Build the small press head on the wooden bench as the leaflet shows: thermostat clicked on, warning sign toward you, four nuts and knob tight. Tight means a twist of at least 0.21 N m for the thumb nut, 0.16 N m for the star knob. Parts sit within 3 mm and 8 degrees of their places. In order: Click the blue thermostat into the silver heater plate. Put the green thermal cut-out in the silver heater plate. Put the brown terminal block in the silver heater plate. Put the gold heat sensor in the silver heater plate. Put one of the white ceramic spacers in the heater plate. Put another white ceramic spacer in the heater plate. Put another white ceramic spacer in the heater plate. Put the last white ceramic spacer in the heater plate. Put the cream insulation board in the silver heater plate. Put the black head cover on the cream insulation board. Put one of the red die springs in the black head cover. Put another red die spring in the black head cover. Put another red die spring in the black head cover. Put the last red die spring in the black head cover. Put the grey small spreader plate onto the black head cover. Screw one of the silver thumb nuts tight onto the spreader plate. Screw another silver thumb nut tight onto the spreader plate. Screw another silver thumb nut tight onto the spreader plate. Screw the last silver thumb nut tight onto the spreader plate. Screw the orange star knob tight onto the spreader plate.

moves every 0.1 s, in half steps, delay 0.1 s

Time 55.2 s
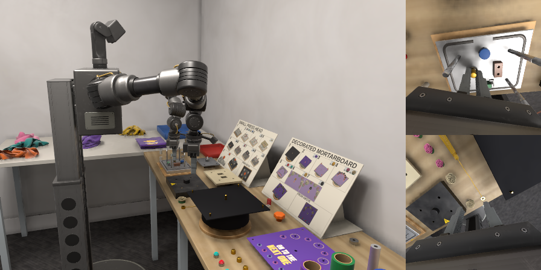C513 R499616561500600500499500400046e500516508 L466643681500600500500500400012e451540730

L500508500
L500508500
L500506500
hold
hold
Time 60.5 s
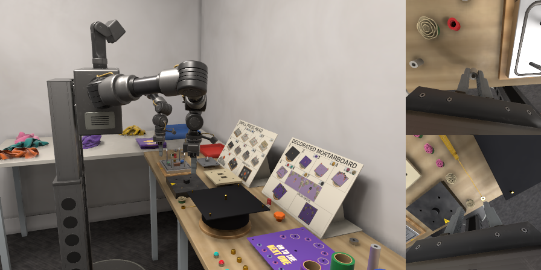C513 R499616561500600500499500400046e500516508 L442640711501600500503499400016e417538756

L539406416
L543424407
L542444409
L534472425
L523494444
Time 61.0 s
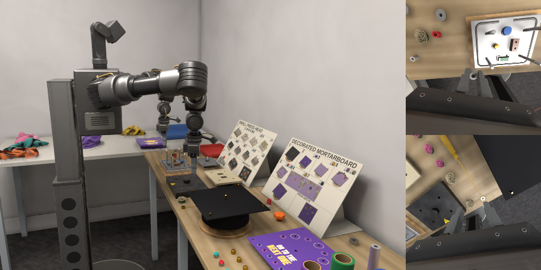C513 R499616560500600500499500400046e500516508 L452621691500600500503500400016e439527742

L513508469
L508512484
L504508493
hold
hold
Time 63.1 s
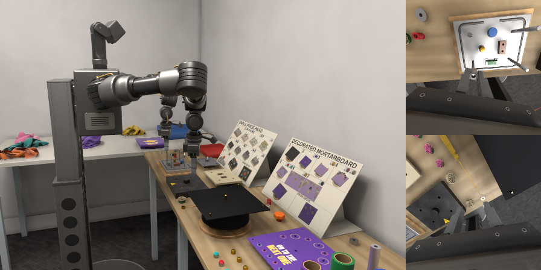C513 R499615560500600500499500400046e499516508 L454628685500600500503500400016e444533738

L499502502
L498500499
L499500497
L502502501
L501502503
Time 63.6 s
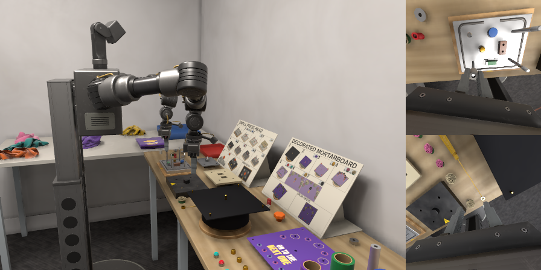C513 R499616561500600500499500400046e499516508 L454629685500600500503500400016e444533738

L497502501
L496504498
L498508499
L500510500
hold
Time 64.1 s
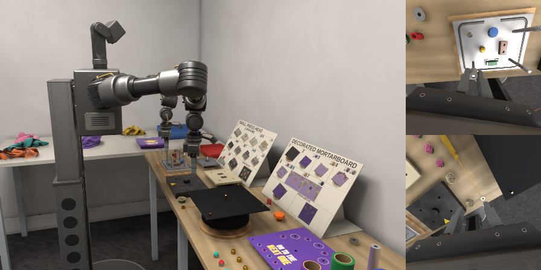C513 R499616561500600500499500400046e499516508 L454630685500600500503500400016e444534738

hold
hold
L500520500
L500540500
L500558500
L500560500
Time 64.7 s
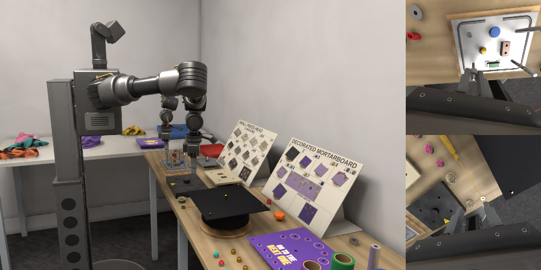C513 R499616560500600500499500400046e499516508 L454636685500600500503500400016e444540738

L498550499
L500534500
L500516500
hold
hold
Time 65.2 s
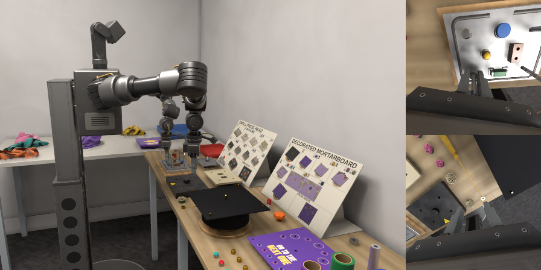C513 R499616561500600500499500400046e499516508 L454645685500600500503500400016e443546737

L500500500500500500515
L500500500500500500511
hold
hold
hold
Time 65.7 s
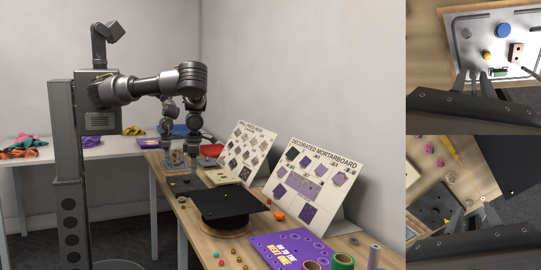C513 R499616561500600500499500400046e499516508 L454645685500600500503500400027e443546737

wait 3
L500474500
L500442500e504454502
L500404500e505416503
L496390509e492408512
L484412552e447430545
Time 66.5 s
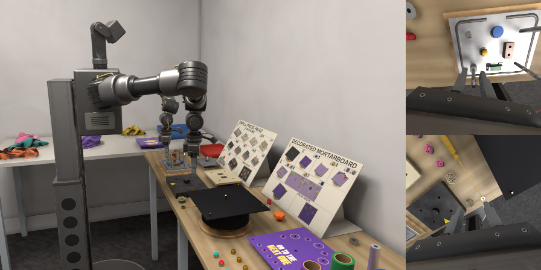C513 R499616561500600500499500400046e500516508 L454632685500600500503500400027e444533738

L470452599500498500504e397462579
L459498629e370492588
L458518640500498500500e360506581
L459534638
L459538634502498501500
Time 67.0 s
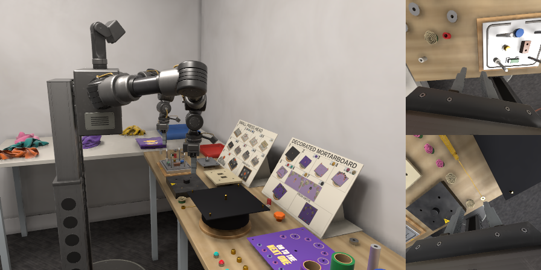C513 R499615561500600500499500400046e500516508 L447626711501600500504500400031e414530757

L460540627
L460546627500498500500
L463556622500498500500
L468562607
L480560568e481514502
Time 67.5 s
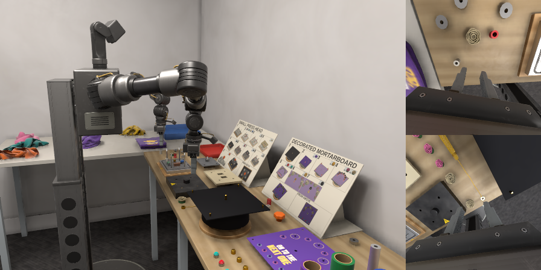C513 R499615561500600500499500400046e500516508 L437637742500600499506499400031e390536764

L491552531e503512499
L501532507
hold
hold
hold
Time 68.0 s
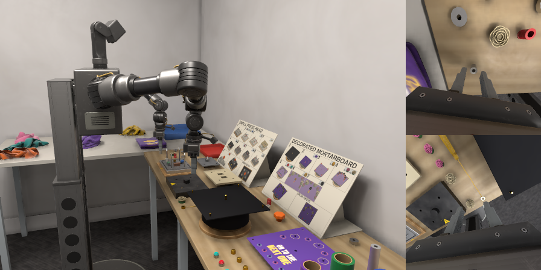C513 R499616560500600500499500400046e500516508 L436646748500600500506500400031e391538763

hold
hold
hold
hold
L501512498
